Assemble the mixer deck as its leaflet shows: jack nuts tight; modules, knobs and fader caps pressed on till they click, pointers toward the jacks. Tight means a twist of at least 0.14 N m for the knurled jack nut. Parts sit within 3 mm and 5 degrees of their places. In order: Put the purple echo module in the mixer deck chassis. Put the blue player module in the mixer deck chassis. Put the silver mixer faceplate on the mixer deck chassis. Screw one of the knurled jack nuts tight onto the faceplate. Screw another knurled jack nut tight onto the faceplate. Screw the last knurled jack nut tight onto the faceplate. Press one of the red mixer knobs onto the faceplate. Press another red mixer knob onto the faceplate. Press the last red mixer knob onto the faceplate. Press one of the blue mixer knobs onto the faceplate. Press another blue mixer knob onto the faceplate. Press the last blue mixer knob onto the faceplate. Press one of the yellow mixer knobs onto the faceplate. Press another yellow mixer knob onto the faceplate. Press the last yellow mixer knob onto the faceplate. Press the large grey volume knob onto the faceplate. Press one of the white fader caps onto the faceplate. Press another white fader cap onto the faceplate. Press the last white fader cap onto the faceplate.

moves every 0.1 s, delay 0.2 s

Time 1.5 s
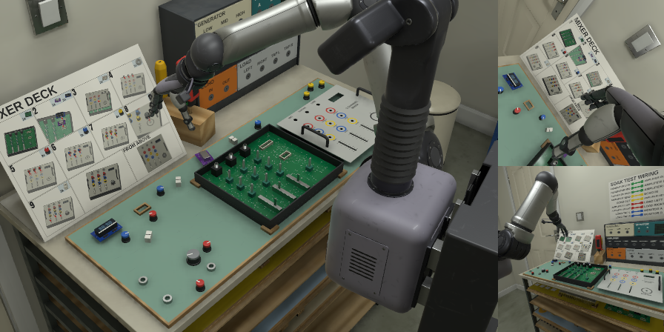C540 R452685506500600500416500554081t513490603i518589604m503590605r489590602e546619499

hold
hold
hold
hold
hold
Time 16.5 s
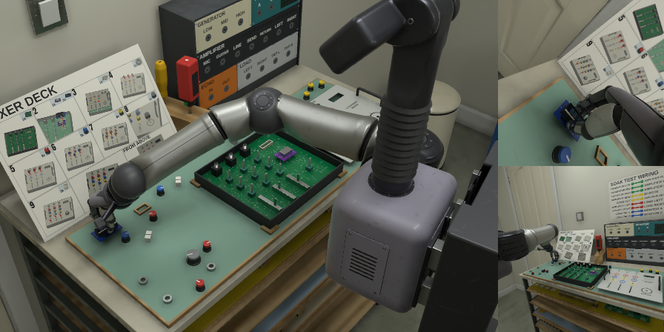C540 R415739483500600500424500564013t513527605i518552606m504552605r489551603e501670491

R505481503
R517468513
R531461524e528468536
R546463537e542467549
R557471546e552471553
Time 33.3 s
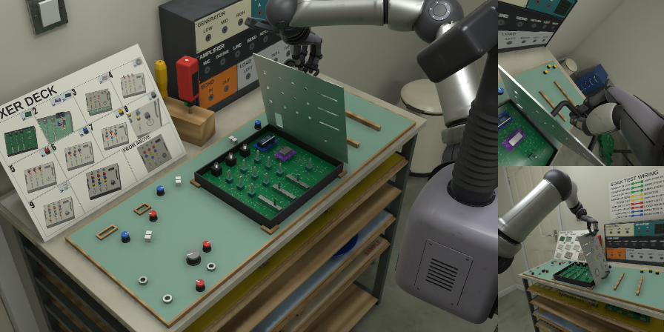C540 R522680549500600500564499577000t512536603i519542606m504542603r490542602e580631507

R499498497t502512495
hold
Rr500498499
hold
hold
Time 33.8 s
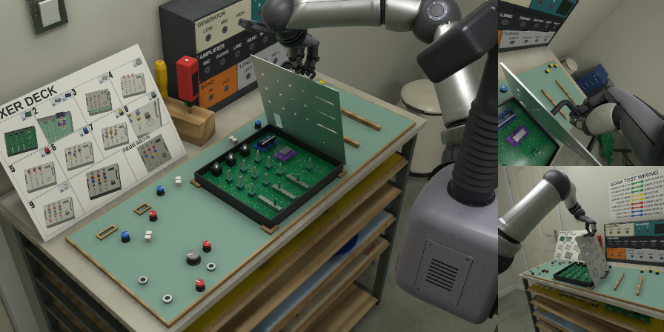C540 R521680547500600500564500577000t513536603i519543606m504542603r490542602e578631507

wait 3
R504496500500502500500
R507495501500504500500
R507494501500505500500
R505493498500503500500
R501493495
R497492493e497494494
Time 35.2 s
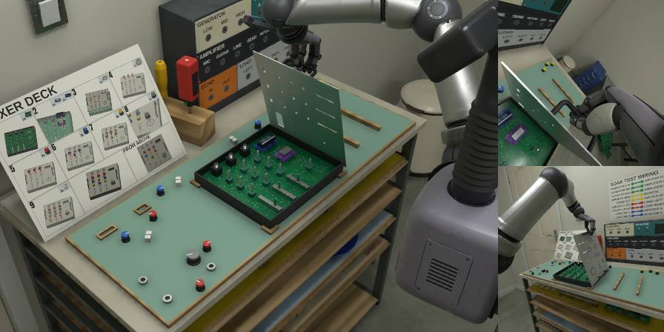C540 R522678546500600500567500574000t513536603i519543606m504542603r489542602e577628504

R464516461
R462523459e465507488
R462528459e463511489
R463534460e462516489
R464538461
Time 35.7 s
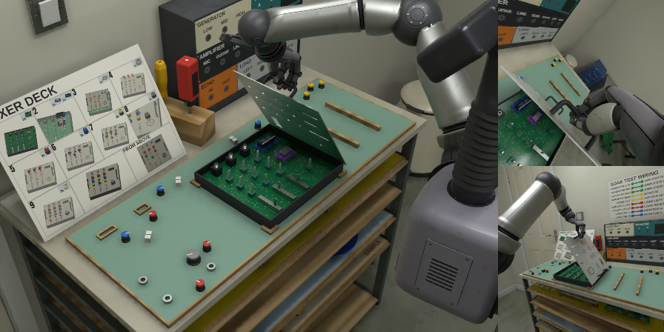C540 R509683533500600500567499574000t513536603i519542606m504542603r490542602e566628499

R468540465
R472540469t502513495
R478538475
R482534480t502512495
R487528484e483517496
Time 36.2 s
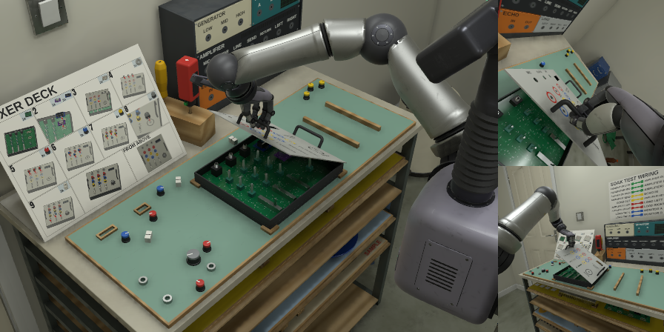C540 R495699518501600500568499574000t513536603i519542606m504542603r490541601e551635494

R490521487
R492515490
R494511491
R496507494
hold
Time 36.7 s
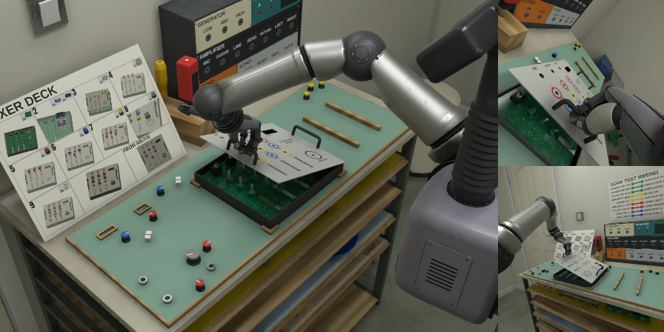C540 R489711512500600500567500574000t513537603i519542606m504542603r490540601e544642492

R500500498
hold
Rt503512495
hold
R500498498500498500500i498492496
R499498498500495500500
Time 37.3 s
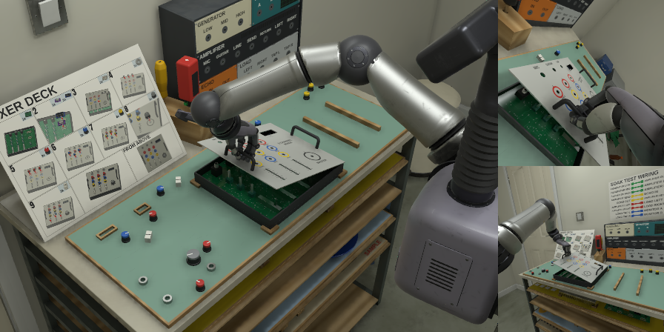C540 R487713511500600500567500574000t513537603i519542606m504542603r490540601e542643491

R498499497500494501500t501510496
R498501497
R497503496i499491497m500498500
R497505495
R496506494
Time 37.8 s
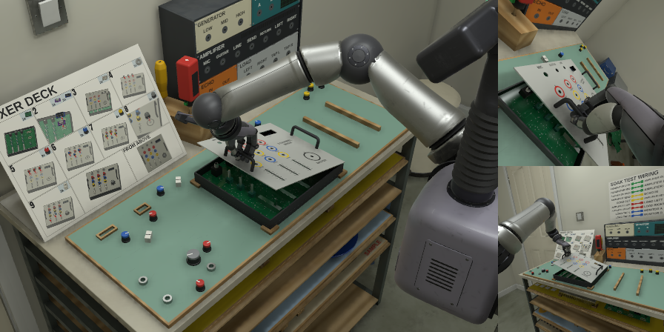C540 R487713510500600500563500577000t512537603i518543605m504542604r490540601e543642491

R497507494t503510496
R497507494
R497508495
R497508496500501500500
R498508496500502500500
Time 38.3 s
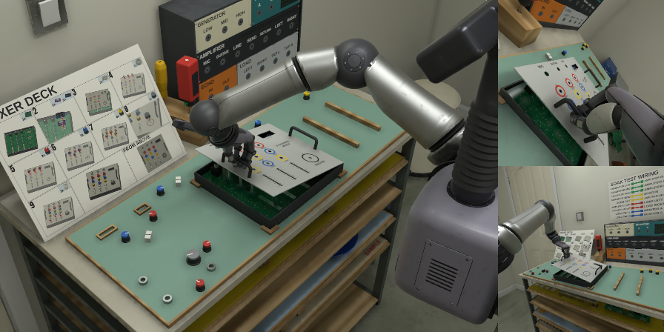C540 R485717509500600500563500578000t513537603i517544606m504542604r490540601e541644490

R498506497500503500500
R499504498t501510496
hold
Rt503511496
hold
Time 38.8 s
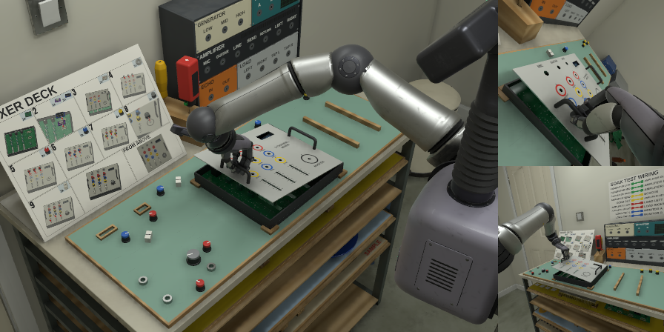C540 R484720508500600500565500576000t512537603i517544606m504542604r490540601e539647489

hold
Rm500498499
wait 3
R499504499500501500500
R499509499500503500500
R498514498
R498516498e494513500
R498515498e495512501
R499514498t502511495
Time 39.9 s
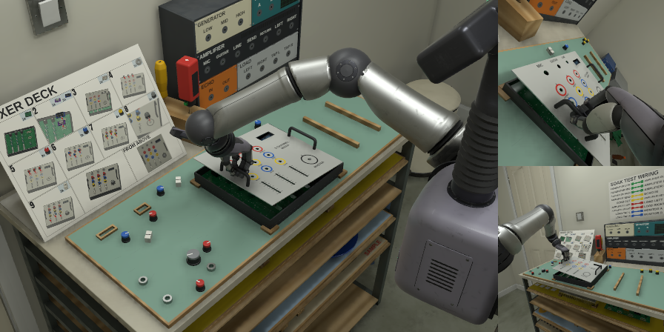C540 R484722507500600500567500574000t512537603i517543606m504541604r490540601e538649489

R499512497
R499512497
R499512497t502511496
R499512498
R500508498
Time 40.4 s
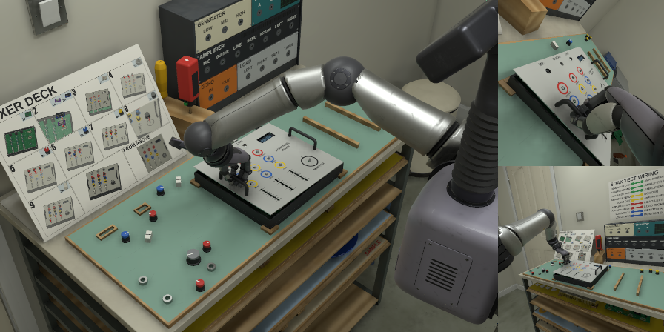C540 R483729507500600500567500574000t512537603i517543606m504541604r490540601e536653489

R500504498t503511495
Rt502511495
hold
hold
Rt501505498i500495498m500499499
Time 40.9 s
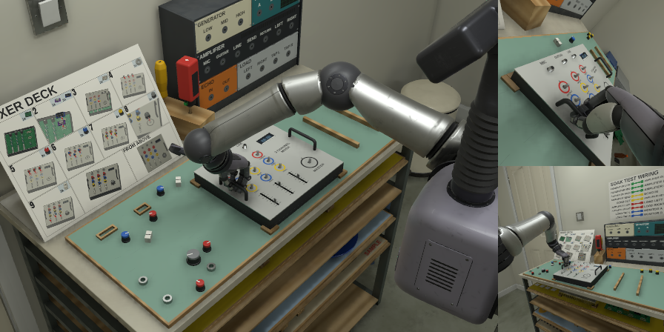C540 R483732507500600500567500574000t512537603i517543606m504541604r490540601e535655489

Rt500500501i500499500m500499500
Rt500498500i500502500m500502500r500502500
Rt500497500i500503500m500503500r500503500
Rt500496500i500504500m500505500r500505500
Rt500489501i500512500m500511501r500513501
Rt500488501i500513500m500513501
Rt500490501r500510501
Rt500494500i500504499m500506500r500507500
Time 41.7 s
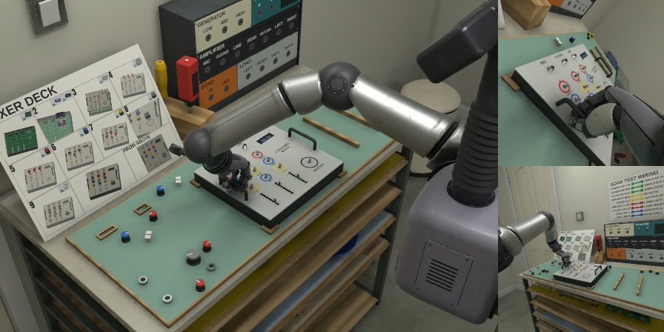C540 R483732506500600500567500574005t512531604i518550606m504548604r490547601e535655489

hold
hold
Rt500499500
R501496499
R501489499
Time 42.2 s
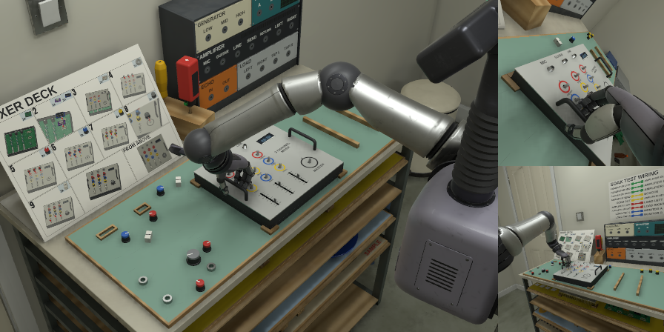C540 R483732507500600500567500574025t512521604i518559605m504558605r490559602e535655489

R501479499
R500468499
R500465499e506484500
R500467499e507486501
R501476499
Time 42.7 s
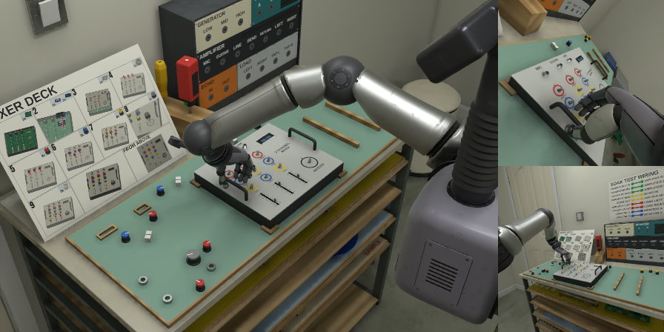C540 R483725507500600500567500574025t512520604i518559605m504559605r490559602e536652488

hold
hold
R500498499
hold
hold
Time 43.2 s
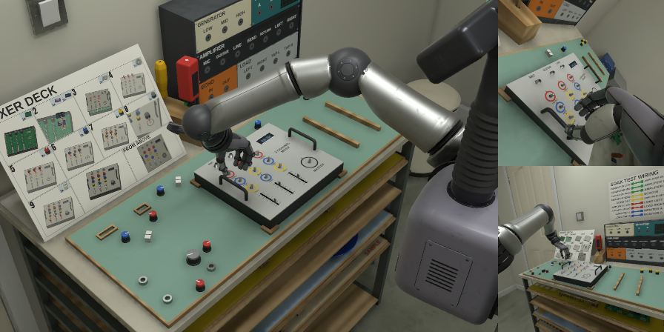C540 R483718507500600500567501574025t512520604i518559605m504559605r490559602e538648489

hold
Rt500496501i499504502m500497499r500499500
Rt500487502i498514502m500487489r500490496
Rt500477501i496523500m501479474r501477479
Rt501475498i496524497m502482467r502477465
Rt501482497m501492474r501487463
Rm501499484r501496478
Rr500501490
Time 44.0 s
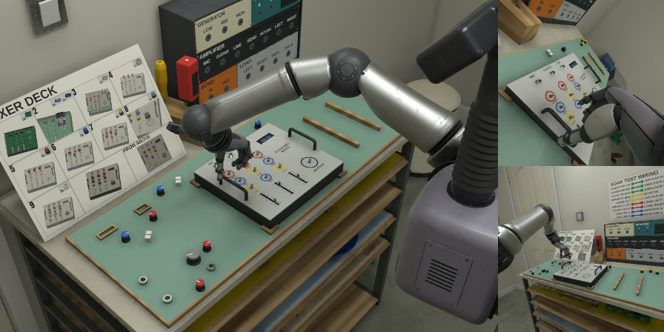C540 R483718507500600500567500574048t512499606i514582606m505538579r491536580e538648489

Ri500501500m500500496r500500496
Rr500501497
R500499498501499500500t500503501i500493501
R499499495501495500500t500509500i500489497
R496499490501488500500t500511496i500488492
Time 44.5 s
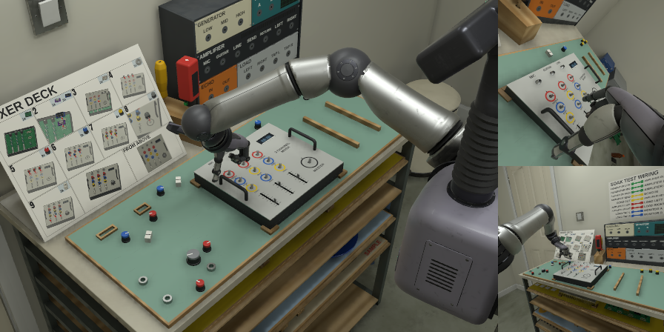C540 R483718507500600500567500574060t513490603i513589604m505536563r491534556e538648489

R493499481500476499500t500512491i500488487
R489499472500465499500t500511487i500489490
R486499465500457500500t500511490i500490495e506482494
R484499462500452500500t500511494i501492499e507483496
R484499460500450500500t501509498e508485498
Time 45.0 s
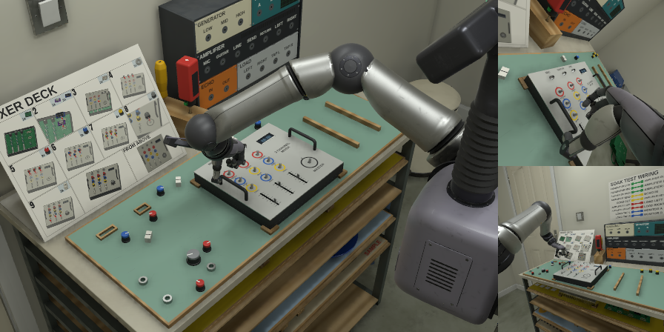C540 R480718501500600500544500590031t513508594i513567592m505536562r491534556e538645487

R483499460500449500500t500500499i501496499e509486499
R484500459500448500500t500501499i501495498m500500498r500500498e509488500
R483499460499448500500t500501500i500499500m500501500r500499500e508490502
R484499459499448500500i499501501m500500501e508493505
R483499460499449500500t500500501i500501500m500500501r500500501e506497507
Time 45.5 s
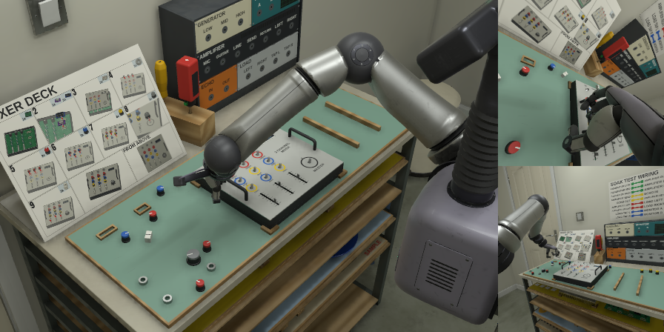C540 R473718485500600501475499597019t514516590i515558590m505536561r491534555e541638485

R483500460500449500500t500501500i500501500e505501509
R483500460500449500500e503505510
R483501460500449500500
R484502460499449500500
R484504460499448500500
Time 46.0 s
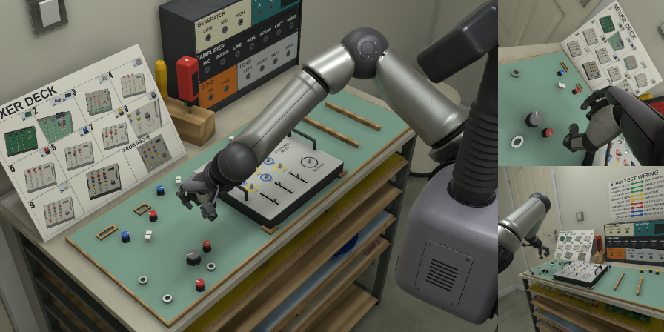C540 R466718469501600501417500556018t514518591i514560591m505537562r491534556e543637488

R483506460499448500500e492525511
R483509461499448501500e489534512
R483511462499449501500e485546512
R484515464499449500500e483557509
R484519466499449500500e480567502
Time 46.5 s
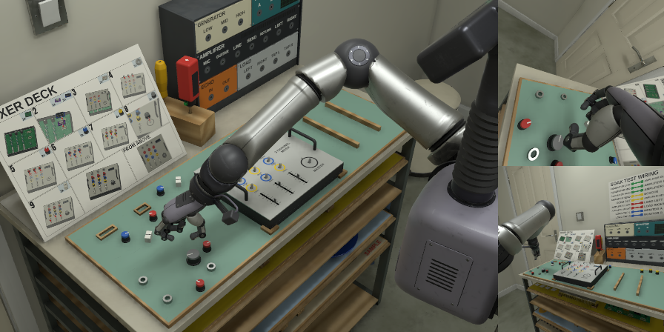C540 R460720454501600501400501493017t514518590i514560591m505537562r491534556e541645491

R486525469499448500500
R488529473499449501500
R492534478499457501500
R495536483499467501500
R498532489500480501500
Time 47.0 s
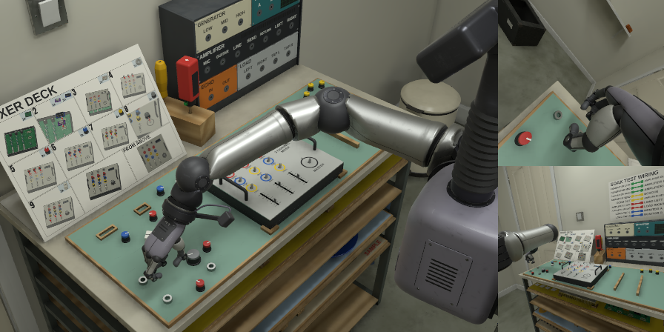C540 R453730440501600501434501425017t514518590i514560591m505537562r491534556e533670491

R499525494500490501500
R500514498
hold
R500502500
hold
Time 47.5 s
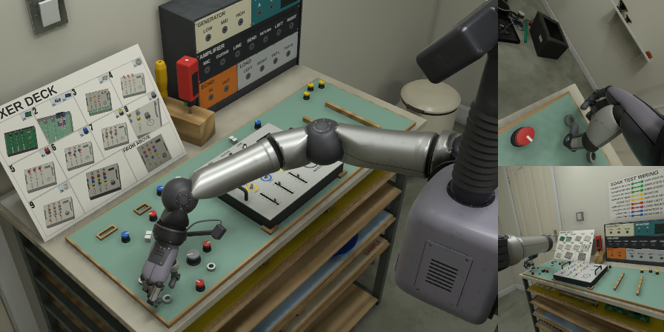C540 R452741436500600500453500412017t514518590i514560591m505537562r491534556e529682482

hold
hold
R501505500
R501510500
R501513500
R501511500
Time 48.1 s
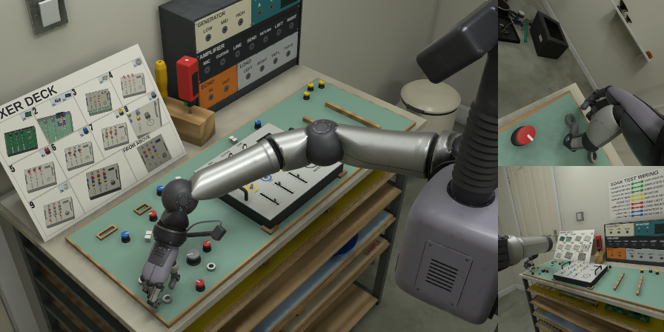C540 R452741437500600500453500412017t514518590i514560591m505537562r491534556e529683482

R501507499
hold
hold
hold
Rt500504500i500496500
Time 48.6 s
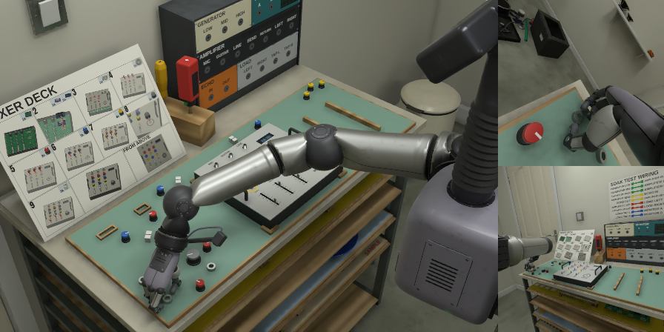C540 R452745437500600500453500412017t514518590i514560591m505537562r491534556e529685481

Rt501505500
Ri501495500
Ri501495500
Rt500502500i500495500
Rt500502500i500495500
Rt500503500i500495500
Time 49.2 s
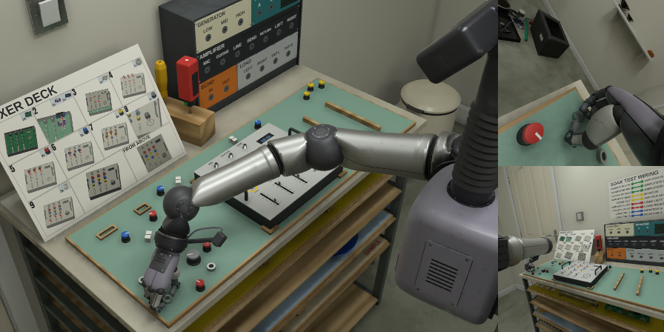C540 R452746437500600500453500412010t515523590i515554591m505537562r491534556e529685481

Rt500500499i500499499
Rt500503498i501497498m500500498r500500498
Rt500506497i501494496m500500497
Rt501507497r500500497
Rt501508498i501492497m500500497
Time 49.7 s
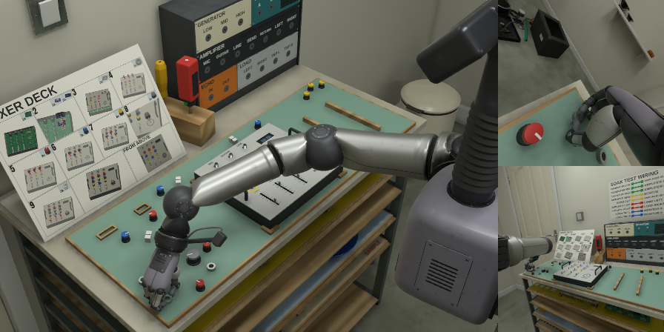C540 R452745437500600500453500412007t514524590i515551591m505537562r491534555e529685481

Rr500500498
Rm500500497r500500498
Rt501508497r500500498
hold
Ri502492496m500500498r500501498
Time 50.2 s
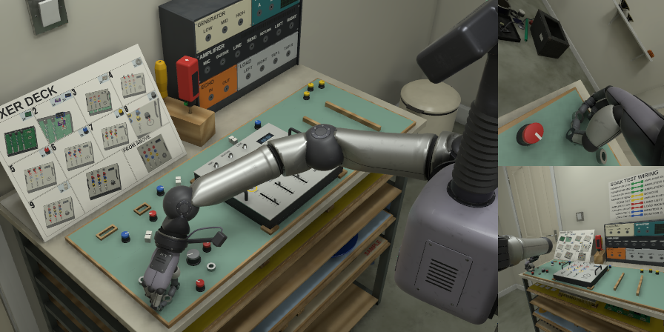C540 R452745437500600500453500412006t515525591i515551592m505537557r491534551e529685481

R500494500
R501485501
R503470509500502500500m500501498r500501498e505485515
R507454522500506500500e512475529
R512448541500512500500
R518452559500518500500
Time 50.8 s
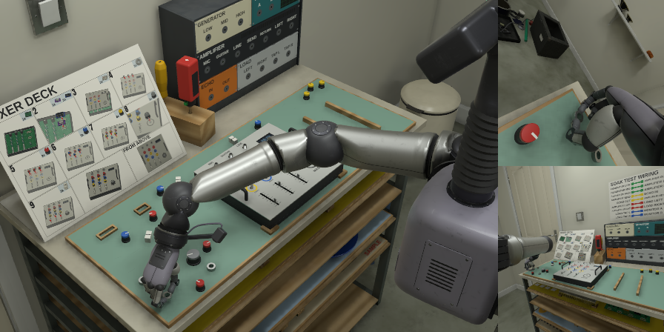C540 R452742437500600500453500412006t515525591i516551592m505537554r491535548e529683483

R522464573500522500500
R524477581500524500500e547480552
R525487584500525500500
R526494585500525500500
R526496586500526499500
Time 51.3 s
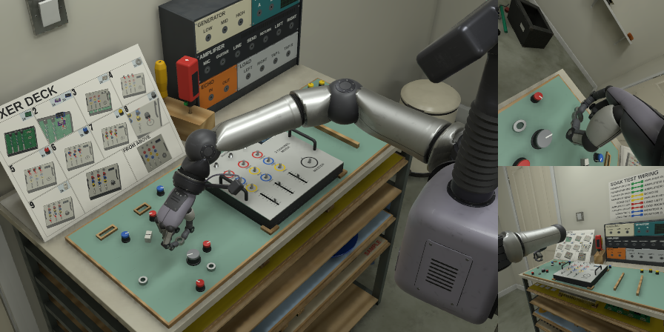C540 R458726457500600501436500423006t515525591i516551592m505538553r491536547e542670502

R526498586500526499500e546495528
R525499586500526500500e542498523
R525500586500525500500e540501519
R525502586501525500500e535502515
R525505586500525500500e529505512
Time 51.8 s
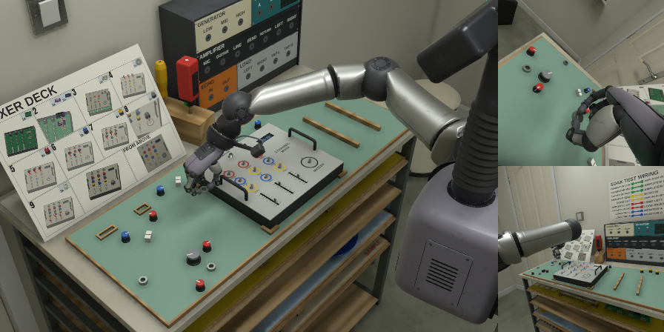C540 R469723496500600500411500454006t515525591i516551592m505538553r491536547e561667516

R524511580501524500500e523507509
R521518570500522500500
R516521553501517500500
R510521533
R505516516501505500500
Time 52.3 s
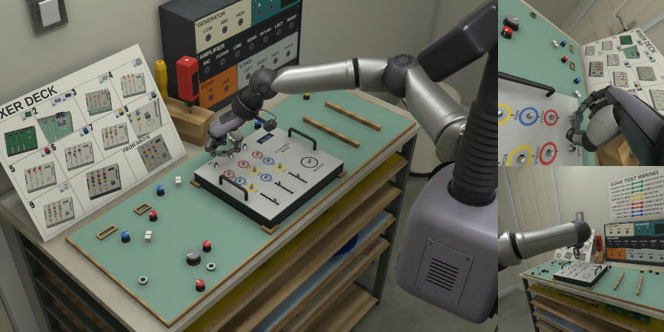C540 R479727530500600500401500487006t515525591i516551592m505538553r491536547e573669521

hold
hold
hold
hold
hold
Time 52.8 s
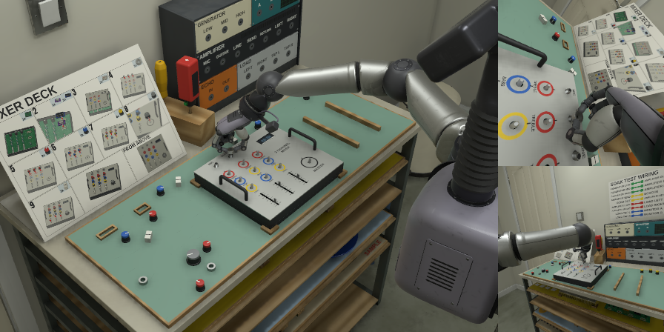C540 R481733539500600500400500496006t515525591i516551592m505538553r491536547e574672521

hold
hold
R499498498
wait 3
R501502499
R501504500
R501505500500500499500
